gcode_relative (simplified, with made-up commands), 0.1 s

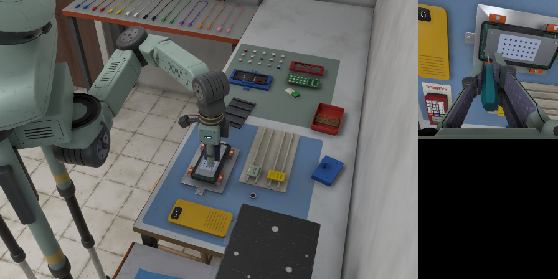R 553 -6 106, 0 0 -100, 38 93 0, 12. Base. Camera 399 -782 926, 14 71 -69, 98 -19 -1

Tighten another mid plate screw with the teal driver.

G91 G1 X0.1 Y0.0 Z-0.9 A-0.1 B0.0 C9.5 S0.0
